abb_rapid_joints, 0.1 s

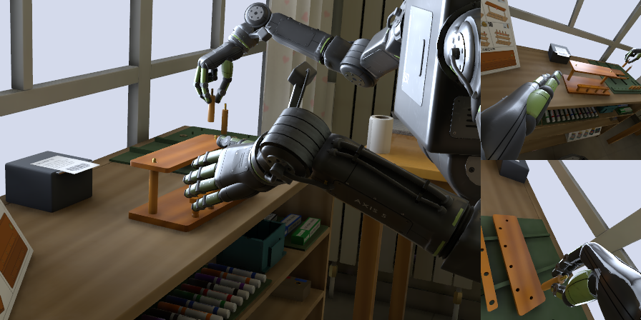R joints 19 65 13 65 81 -79 -46, 444 -613 127, 4 1 -100, 95 31 5, 7, tips 15 35 124, 24 57 126, 6 57 125, -10 41 57, -22 41 52. L joints -5 52 10 121 103 -71 20, 335 201 158, -35 -74 -57, -92 37 7, 30, tips 56 -104 74, 27 -144 97, 4 -154 102, -18 -145 97, -40 -123 85. Torso joints 385. Base. Camera 372 1247 469, 0 -97 -26, -100 -1 6
T_ROB_R: MoveAbsJ [18.9,64.9,12.7,64.9,81.3,-78.6,-45.8], vmax, fine, tool0;
T_ROB_R: g_MoveTo 7.4;
T_ROB_R: Set_thumb [15.3,35.1,124.2];
T_ROB_R: Set_index [24.0,57.4,125.8];
T_ROB_R: Set_middle [6.3,57.5,125.3];
T_ROB_R: Set_ring [-9.9,41.0,56.8];
T_ROB_R: Set_little [-21.9,41.0,52.3];
T_ROB_L: MoveAbsJ [-5.3,51.9,10.4,121.3,103.3,-71.2,20.4], vmax, fine, tool0;
T_ROB_L: g_MoveTo 29.9;
T_ROB_L: Set_thumb [55.5,-103.9,74.4];
T_ROB_L: Set_index [26.7,-143.9,96.5];
T_ROB_L: Set_middle [4.1,-153.8,102.0];
T_ROB_L: Set_ring [-17.5,-144.9,97.1];
T_ROB_L: Set_little [-40.0,-123.2,84.8];
Set_torso [385.1];
Set_base [0.0,0.0,0.0];

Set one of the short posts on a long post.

T_ROB_R: MoveAbsJ [14.9,63.9,14.3,76.7,81.0,-79.2,-37.8], vmax, fine, tool0;
T_ROB_R: g_MoveTo 0.0;
T_ROB_R: Set_thumb [16.2,46.3,120.3];
T_ROB_R: Set_index [22.2,49.8,123.0];
T_ROB_R: Set_middle [6.0,52.7,122.6];
T_ROB_R: Set_ring [-9.9,41.5,56.3];
T_ROB_R: Set_little [-21.6,41.4,51.4];
T_ROB_L: Set_thumb [55.7,-103.8,75.0];
T_ROB_L: Set_index [26.7,-143.4,96.7];
T_ROB_L: Set_ring [-17.2,-145.2,96.7];
T_ROB_L: Set_little [-40.0,-123.6,84.0];
Set_base [0.0,0.1,0.0];
